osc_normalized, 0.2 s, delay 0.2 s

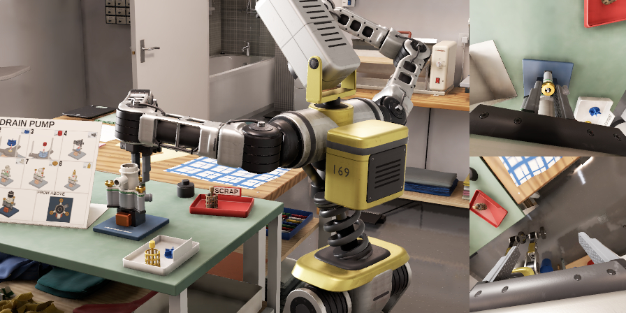R 370 -350 360, 0 0 -100, 0 -100 0, 110. L 540 189 133, -2 4 -100, -98 -21 1, 23. Base. Camera -962 1222 704, 71 -65 -27, -68 -74 0

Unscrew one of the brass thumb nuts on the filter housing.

[0.000, 0.000, 0.000, 0.000, 0.000, 0.000, -1.00, 0.001, -0.005, 0.001, 0.015, -0.028, 0.681, 0.99, 0.000, 0.000, 0.000]
